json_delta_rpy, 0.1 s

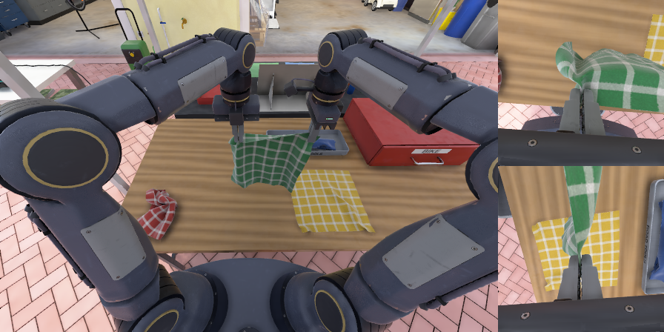R 445 -182 327, 0 0 -100, 100 0 0, 2. L 444 29 328, -1 0 -100, 1 -100 0, 2. Base. Head 0 52. Camera 48 -1 693, 62 0 -78, 0 -100 0

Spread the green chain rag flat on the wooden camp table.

{"right": {"position": {"x": 5.9, "y": 7.4, "z": -0.7}, "grip": 0.00}, "left": {"position": {"x": 5.9, "y": 7.1, "z": -0.5}, "grip": 0.00}}
